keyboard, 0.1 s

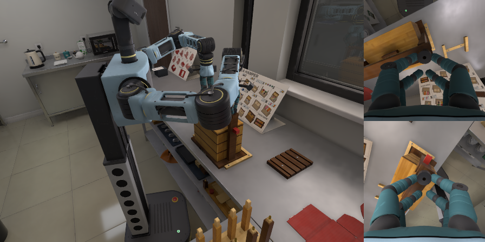R 167 449 766, 0 100 0, -52 0 -86, 21, tips 18 -19 131, 19 19 131, -19 11 128, -19 -12 129. L 91 449 978, 0 100 0, -9 0 100, 21, tips 19 19 130, 19 -19 131, -19 -10 128, -19 10 128. Base. Camera 753, -5 54 84, 100 9 0

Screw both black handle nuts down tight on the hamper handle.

R> d3 w3 e12 x15 thumb 0 2 0 index 0 -3 0 middle 0 -1 -1 ring 0 1 0 L> a1 r1 s4 e12 x15 thumb 0 -2 0 index 0 1 0 middle 0 2 0 ring 0 -2 0
